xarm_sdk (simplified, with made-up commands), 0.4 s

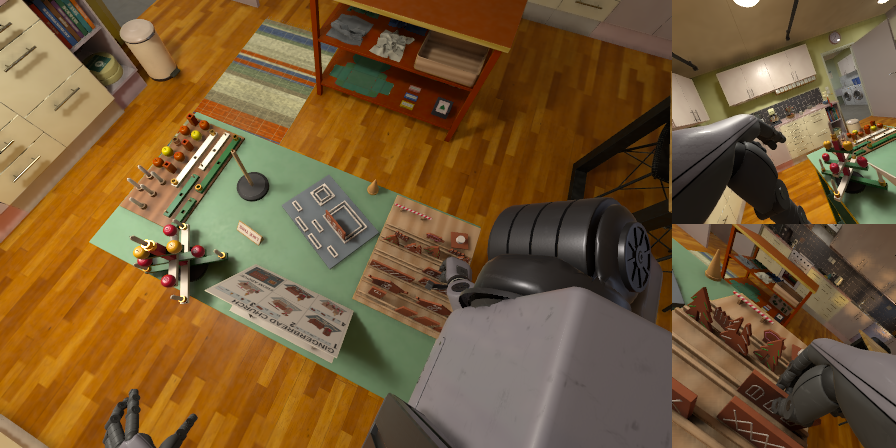R -19 -385 76, 0 0 -100, 14 -99 0, 4, tips 15 36 125, 21 55 126, 5 55 126, -11 40 66, -27 38 60. L 394 238 394, 50 -28 -82, -87 -9 -49, 96, tips 15 12 123, 26 -105 124, 5 -106 125, -16 -106 122, -40 -102 103. Base. Head -59 69. Camera 189 -48 1001, 19 -31 -93, -85 -52 0
right.set_servo_cartesian([-19.0, -385.4, 75.9, -179.7, 0.0, 8.2])
right.set_gripper_position(33)
right.move_thumb(14.8, 36.3, 124.6)
right.move_index(21.1, 55.2, 125.7)
right.move_middle(5.0, 54.9, 125.7)
right.move_ring(-11.3, 40.4, 66.1)
right.move_little(-27.1, 37.8, 59.9)
left.set_servo_cartesian([394.3, 237.6, 393.8, -149.2, -16.6, -93.7])
left.set_gripper_position(850)
left.move_thumb(15.0, 12.0, 123.1)
left.move_index(25.9, -105.4, 124.4)
left.move_middle(5.0, -106.2, 125.3)
left.move_ring(-16.1, -106.3, 121.7)
left.move_little(-39.7, -102.0, 103.2)
base.move(0.0, 0.0, 0.0)
head.move(-58.6, 68.8)

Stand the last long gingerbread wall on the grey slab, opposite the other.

right.set_servo_cartesian([-18.5, -385.7, 96.0, -179.7, 0.0, 8.2])
right.set_gripper_position(0)
right.move_thumb(16.8, 55.8, 117.5)
right.move_index(20.6, 48.1, 122.7)
right.move_middle(5.0, 45.7, 121.6)
right.move_ring(-11.4, 40.4, 61.4)
right.move_little(-27.1, 37.8, 55.6)
left.set_servo_cartesian([394.3, 237.6, 394.1, -149.2, -16.6, -93.7])
base.move(0.0, 0.1, 0.0)
head.move(-58.5, 68.8)
